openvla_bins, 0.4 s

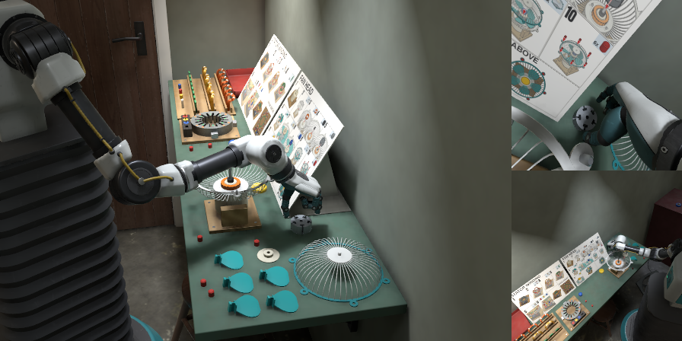R 122 106 1401, 0 86 50, 98 -10 18, 46, tips 15 5 124, 15 88 125, 6 44 74, -10 40 66, -22 39 59. Base. Camera 848, -1 -87 -50

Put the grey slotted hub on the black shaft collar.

128 129 129 128 128 128 124 128 128 128 128 128 128 128 128 128 128 128 128 128 128 128 128 128 128
